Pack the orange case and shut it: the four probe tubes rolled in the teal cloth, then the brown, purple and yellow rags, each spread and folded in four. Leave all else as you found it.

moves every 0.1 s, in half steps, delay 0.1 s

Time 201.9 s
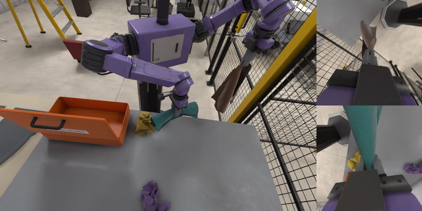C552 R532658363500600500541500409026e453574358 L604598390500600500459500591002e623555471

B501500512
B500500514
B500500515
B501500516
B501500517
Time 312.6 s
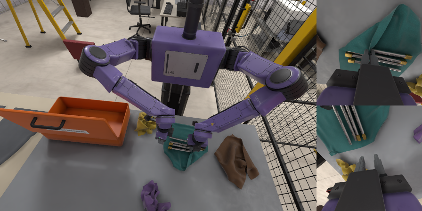C552 R515678332500600500470500405029e447582361 L559700328500600499401500514006e611579339

hold
hold
L500504500
hold
L500502500
hold
hold
hold
L500504500
hold
L500502500
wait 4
L500504500
hold
L500502500
hold
hold
hold
L500504500
hold
L500502500
hold
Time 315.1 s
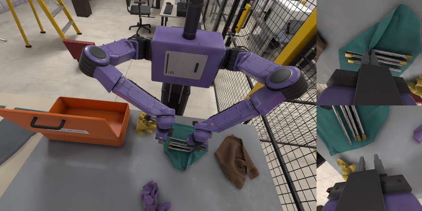C552 R515678332500600500470500405029e447582361 L559700328500600499401500514006e611579339

hold
hold
hold
hold
L500504500
hold
L500502500
hold
hold
hold
hold
L500504500
hold
L500502500
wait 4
L500498500
L500492500502502501500
L503482499503506499500
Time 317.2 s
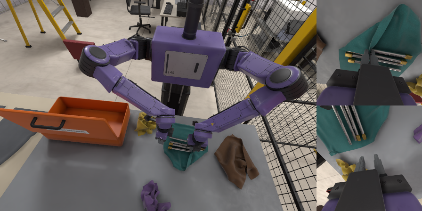C552 R515678332500600500470500405029e447582361 L559699328499600500401499514006e611579339

L506470501501510498500
L512466503500520500500
L517468506500528500500
L521474508500536500500e537492511
L521482508500540500500e538498509
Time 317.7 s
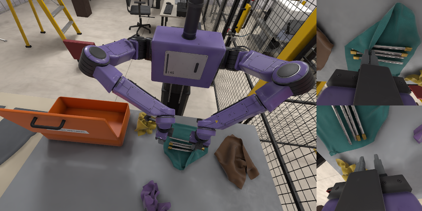C552 R515678332500600500470500405029e447582361 L562692329500600500405500531006e616575341

L520486510500542500500e536502509
L520488510500540500500
L522488510501540498500
L522488510501540498500
L520488510500542500500
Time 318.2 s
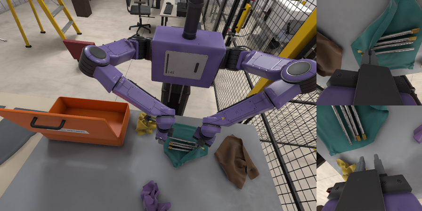C552 R515678332500600500470500405029e447582361 L566690331500600500420500560006e624575343

L520488510500542500500e536504513
L522490510500540500500e536508513
L521494512500540500500e530506512
L519498511500540500500e524506510
L516504512500540500500
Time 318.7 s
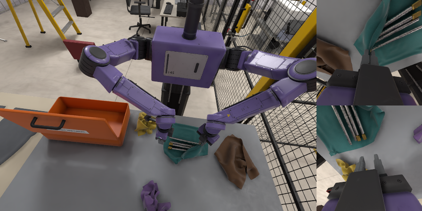C552 R515678332500600500470500405029e447582361 L571688333500600500440500580006e630575346

L515508514500540500500
L515510514501540498500
L515510514501542498500
L515510514500542500500
L515510514500540500500e523516507
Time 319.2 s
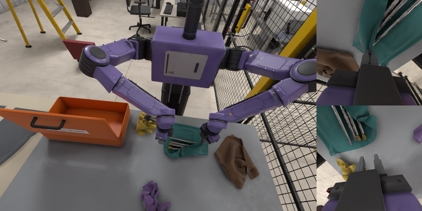C552 R515678332500600500470500405029e447582361 L574690337500600500473500596006e635577347

L515510514500540500500e523516507
L515510514500540500500
L515510514500540500500
L514508513500534500490
L511506510500528500500
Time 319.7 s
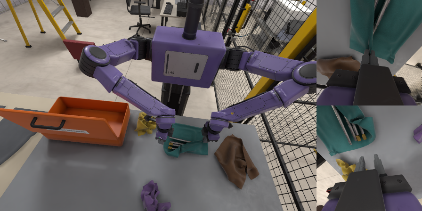C552 R515678332500600500470500405029e447582361 L578692340500600500503500600002e639580349

L508504506500520500500
L505504504500514500500
hold
hold
hold
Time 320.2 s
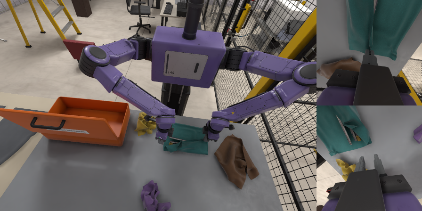C552 R515678332500600500470500405029e447582361 L579693341500600500513500599002e640581349

hold
R503500499500502500500
R505502498500506500503
R509504495500514500500
R512508493500522500500
R519510489500530500500
R524512487500536500500
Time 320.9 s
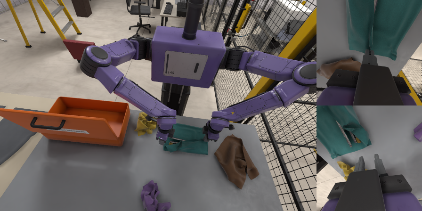C552 R516679331500600500463500407032e449582360 L579693341500600500513500599002e640581349

R528514487500540500500e534502485
R528514487500542500503e534504485
R527514486500542500500e536504486
R527514486500542500500e535502488
R527514486500542500500e537502489
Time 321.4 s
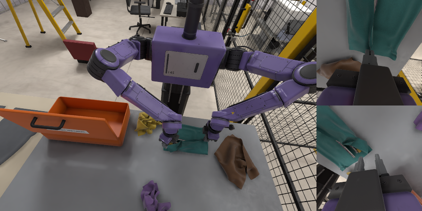C552 R523682328500600500434500425035e459582357 L579693341500600500513500599002e640581349

R528514487498542499500e537504489
R528514487498542499500
R527514486498540499503
R524512487500536500500
R519510489500530500500
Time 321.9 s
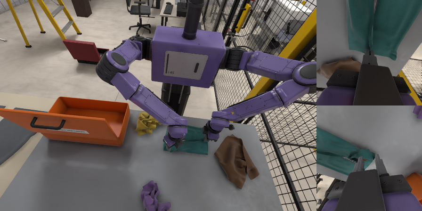C552 R528685325500600500414500448038e465583355 L579693341500600500513500599002e640580349

R512506493500520500500
R509504495500512500500
R505500498500506500500
hold
hold
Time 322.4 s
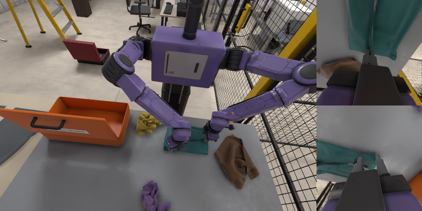C552 R531687324500600500407500462038e470583354 L579693341500600500513500599002e640581349

hold
R501502503500502500500
R504504506500506500500
R507508512500512500500
R513510520500516500500e512500499
R518514527500522500500e519500498
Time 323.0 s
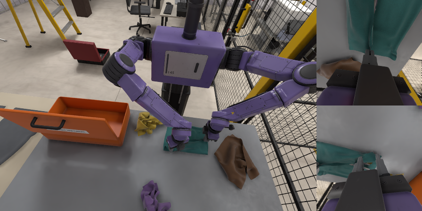C552 R532687324500600500406500466038e471583354 L579693341500600500513500599002e640581349

R523518531500528500497e525498499
R526520533498532499500e531494500
R527522535500532500500
R525524532500528500500
R519530525500522500500
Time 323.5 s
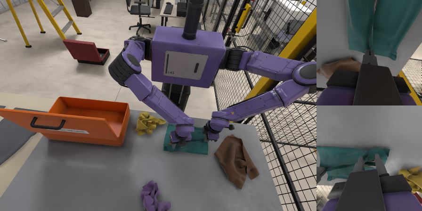C552 R538692332500600500401500489035e479582354 L579693341500600500513500599002e640581349

R512532517
R505530509
R501522503
R500514500
R502506501
